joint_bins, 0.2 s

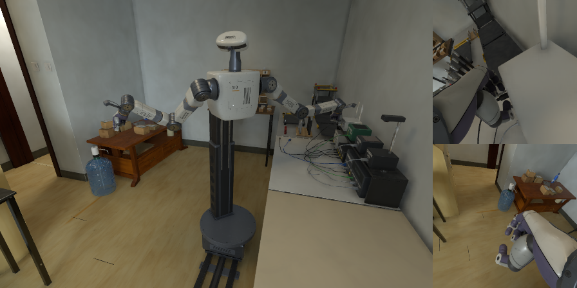R joints -44 15 103 109 8 -105 87, -190 -692 286, 5 -33 -94, -99 -13 0, 11, tips 17 28 106, 17 66 108, 7 43 74, -10 40 66, -21 39 59. L joints 7 52 72 48 -20 -71 64, 125 927 182, 13 14 -98, 72 -69 0, 12, tips 17 -28 106, 17 -66 108, 6 -44 73, -10 -41 63, -21 -39 57. Torso joints 830. Base. Camera 1206 -669 719, -83 39 -39, 43 90 -1

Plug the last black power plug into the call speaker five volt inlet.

128 128 128 128 128 128 128 31 128 128 128 128 128 128 128 128 128 128 128 128 128 128 128 128 128 128 128 128 128 128 32 128 128 128 128 128 128 128 128 128 128 128 129 128 128 129 128 128 128 128
